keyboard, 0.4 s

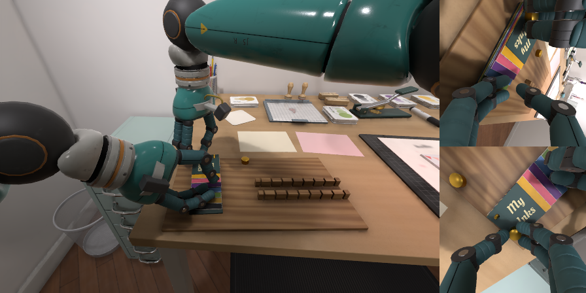R -46 242 328, 0 100 0, -66 0 -76, 10, tips 0 -13 146, 12 13 147, -12 15 147. L -22 243 230, 65 64 40, 49 -76 43, 8, tips 0 13 145, 12 -12 147, -12 -12 147. Base. Head -1 35. Camera 286, 0 57 82, 100 0 0

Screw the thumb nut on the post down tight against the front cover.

R> d1 e16 x10 thumb 0 16 -6 index 0 -6 -4 middle 0 -12 -3 L> z2
